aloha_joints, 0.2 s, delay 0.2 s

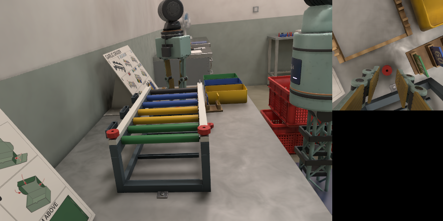R joints -20 48 114 0 18 -40, 691 242 72, 0 0 -100, -87 50 0, 39. Torso joints 235. Base. Camera 600 1302 372, 13 -94 -32, -99 -10 -9
[-0.350, 0.840, 1.982, 0.004, 0.321, -0.705, 0.22, 0.235, 0.000, 0.000, 0.000]

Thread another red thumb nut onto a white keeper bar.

[-0.349, 0.862, 1.978, 0.003, 0.303, -0.702, 0.22, 0.235, 0.000, 0.000, 0.000]
